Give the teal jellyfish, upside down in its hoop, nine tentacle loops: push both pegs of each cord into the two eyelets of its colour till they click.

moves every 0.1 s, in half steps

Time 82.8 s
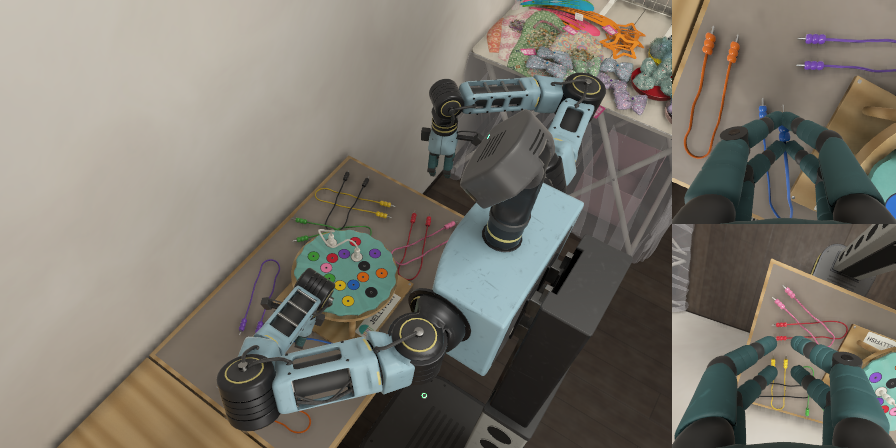C553 R566783514508600498473500404013t519485631i519515631m481515631r481485631e638732519 L476819417475597504517500598000t519503632i519493633m481494632r481509633e467736347

L500480500499496494500
L500462500497492488500
L500450502497486477500
L501444504496480467500
L506444513499474460500
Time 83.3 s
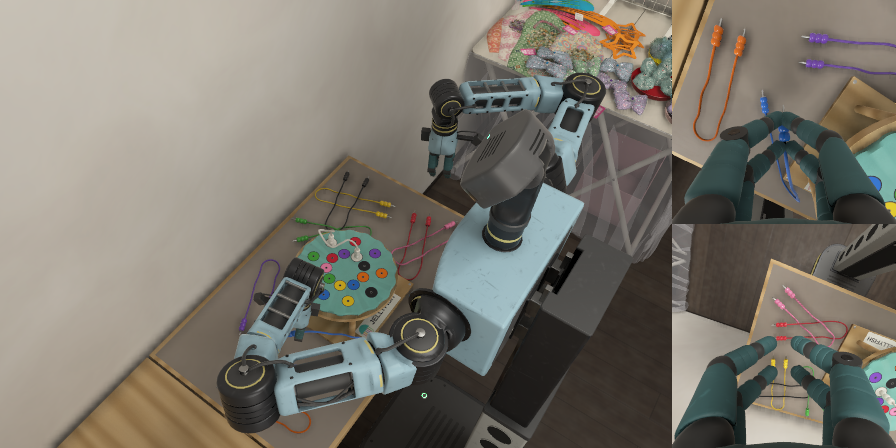C553 R566783514508600498473500404013t519485631i519515631m481515631r481485631e638732519 L476812417486599501509501600000t519503632i519493633m481494632r481509633e467733346

L510446519499472456500
L515452528501472456500
L520460533501472456500
L526468537504474454500
L527474542504472454500
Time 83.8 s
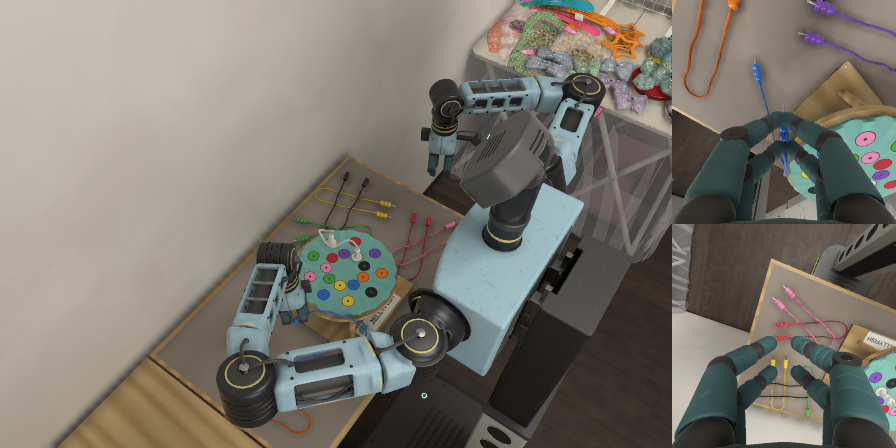C553 R566783514508600498473500404013t519485631i519515631m481515631r481485631e638732519 L480804423516599501491500600000t519503632i519493633m481494632r481509633e467732347

L529478544508472455500
L531480544507472457500
L533484544509472457500
L533484544511472457500
L533488544513472457500
